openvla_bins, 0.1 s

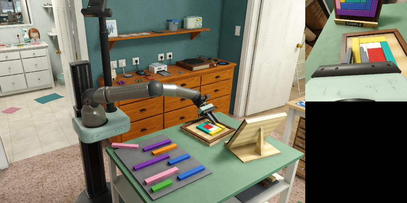R 393 127 1539, 52 75 -41, -80 25 -55, 23. Base. Camera 783, -2 -92 -40

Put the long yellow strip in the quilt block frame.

128 128 128 128 128 128 28 128 128 128
